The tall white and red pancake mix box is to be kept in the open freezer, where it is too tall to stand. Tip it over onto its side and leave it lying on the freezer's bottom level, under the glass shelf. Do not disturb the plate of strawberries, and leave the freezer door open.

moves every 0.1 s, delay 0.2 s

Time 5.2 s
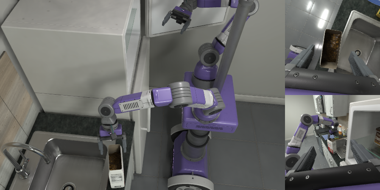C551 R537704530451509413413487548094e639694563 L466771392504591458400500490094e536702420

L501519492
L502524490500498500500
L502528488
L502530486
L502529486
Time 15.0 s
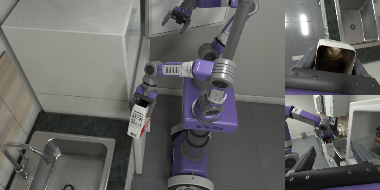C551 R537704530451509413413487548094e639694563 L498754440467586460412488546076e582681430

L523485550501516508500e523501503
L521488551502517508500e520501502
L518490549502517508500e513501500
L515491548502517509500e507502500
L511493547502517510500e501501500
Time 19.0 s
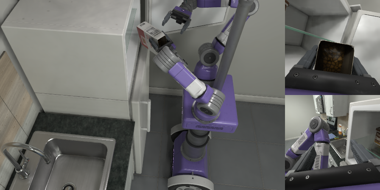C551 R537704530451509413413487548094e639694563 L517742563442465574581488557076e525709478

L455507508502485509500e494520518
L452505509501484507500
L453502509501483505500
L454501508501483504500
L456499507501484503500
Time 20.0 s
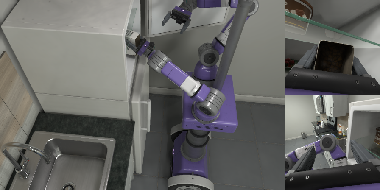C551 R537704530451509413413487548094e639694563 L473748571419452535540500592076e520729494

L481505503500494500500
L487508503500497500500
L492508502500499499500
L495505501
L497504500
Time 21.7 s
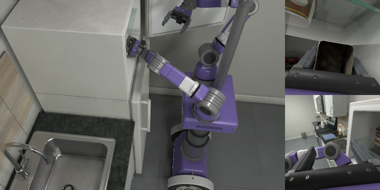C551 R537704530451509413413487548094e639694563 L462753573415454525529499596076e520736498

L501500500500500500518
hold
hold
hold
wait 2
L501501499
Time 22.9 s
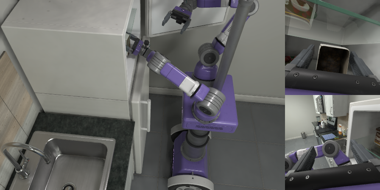C551 R537704530451509413413487548094e639694563 L470752571413457526529500596094e520731496

L541491488496500485500
L540490488495500484500
L537491488495500485500e510474488
L531493490496499487500
L527494492497499489500
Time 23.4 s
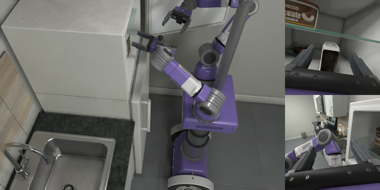C551 R537704530451509413413487548094e639694563 L491747564406482529530500595094e524717488

L521495494497500491500e510484495
L515496495498500494500e513482497
L508498497499500497500e509489499
hold
hold
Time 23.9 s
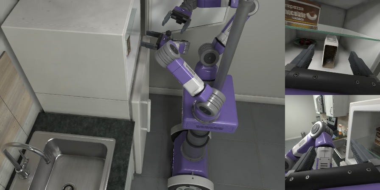C551 R537704530451509413413487548094e639694563 L502745561405497530530500596094e529709486

hold
hold
L501500500
hold
hold
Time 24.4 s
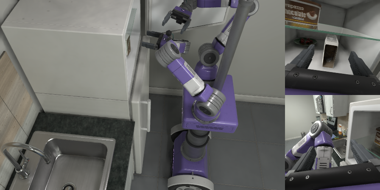C551 R537704530451509413413487548094e639694563 L502745561405497530530500596094e529709486

hold
hold
hold
hold
hold
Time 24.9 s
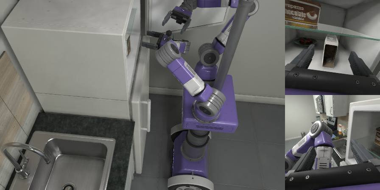C551 R537704530451509413413487548094e639694563 L502745561405497530530500596094e529709486

hold
hold
hold
hold
hold
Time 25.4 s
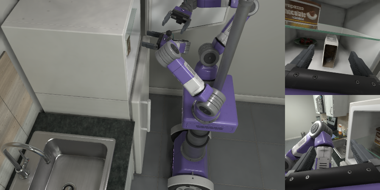C551 R537704530451509413413487548094e639694563 L502745561405497530530500596094e529709486

done
